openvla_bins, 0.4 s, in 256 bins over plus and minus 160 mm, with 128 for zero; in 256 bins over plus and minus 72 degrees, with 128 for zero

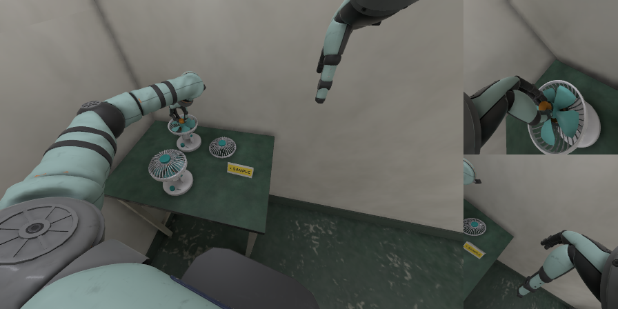R 144 -118 254, 3 64 77, 37 -72 58, 81, tips 13 -10 103, 18 89 104, 3 90 105. L -222 -156 713, 3 64 77, 96 20 -20, 17, tips 13 -25 104, 18 -53 105, 3 -55 105. Base. Camera 593, -4 -64 -77

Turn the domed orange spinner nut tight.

128 128 128 128 128 128 255 128 128 128 128 128 128 128 128 128 128 129 129 129 154 159 3 128 130 129 129 127 129 128 129 128 128 128 128
